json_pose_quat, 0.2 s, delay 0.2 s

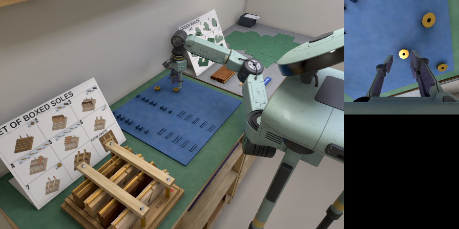R 753 -203 68, 0 0 -100, 91 -41 0, 44. Base. Camera 92 779 831, 44 -63 -64, -80 -59 3
{"arm": {"position": [0.753, -0.203, 0.068], "rotation": [0.002, 0.839, 0.543, 0.000], "gripper": 0.044}, "base": [0.000, 0.000, 0.000]}

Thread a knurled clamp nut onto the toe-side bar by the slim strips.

{"arm": {"position": [0.761, -0.206, 0.047], "rotation": [0.001, 0.840, 0.543, 0.004]}}
